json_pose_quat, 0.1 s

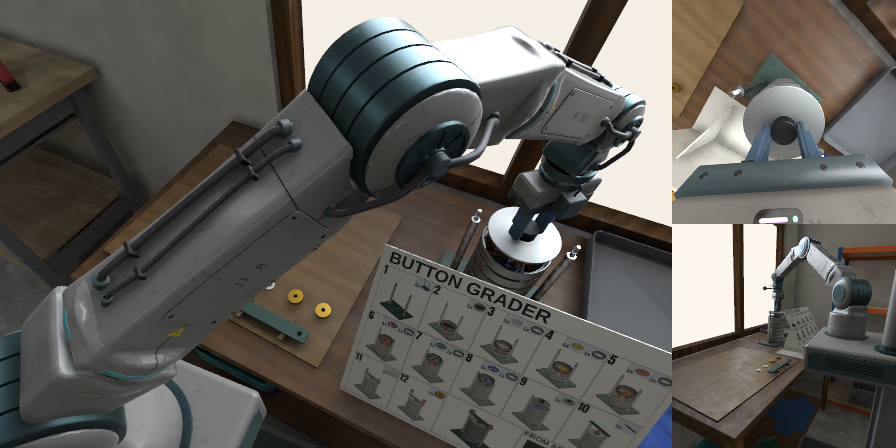R 552 -429 241, 0 0 -100, 61 -79 0, 35. Base. Camera 59 -264 753, 59 21 -78, 35 -94 2
{"arm": {"position": [0.552, -0.429, 0.241], "rotation": [0.001, 0.947, 0.321, 0.000], "gripper": 0.035}, "base": [0.000, 0.000, 0.000]}

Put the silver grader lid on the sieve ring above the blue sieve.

{"arm": {"position": [0.552, -0.428, 0.239], "gripper": 0.025}}
